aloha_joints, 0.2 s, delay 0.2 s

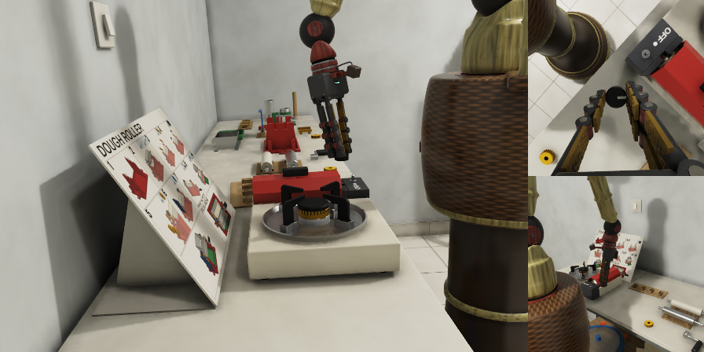R joints -29 9 49 101 17 31 33, 359 229 137, -20 6 -98, 33 94 -1, 32. Torso joints 342. Base. Camera 58 1249 371, 43 -86 -27, -90 -43 -7
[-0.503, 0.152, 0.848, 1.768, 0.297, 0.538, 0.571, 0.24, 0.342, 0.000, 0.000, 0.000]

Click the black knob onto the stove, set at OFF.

[-0.607, 0.150, 0.828, 1.753, 0.225, 0.593, 0.439, 0.00, 0.342, 0.000, 0.000, 0.000]
